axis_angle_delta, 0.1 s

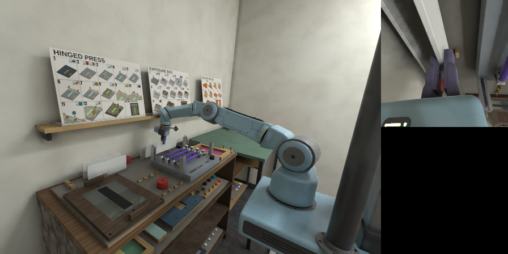R 798 -85 908, 12 0 -99, -99 0 -12, 5. Base. Camera 62 704 1254, 54 -81 -21, -82 -57 6

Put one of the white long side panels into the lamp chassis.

position: -0.9 -0.1 1.9; rotation: -0.04 -1.00 -0.01 2.2; gripper: 0.0
base: 0.0 0.0 0.0
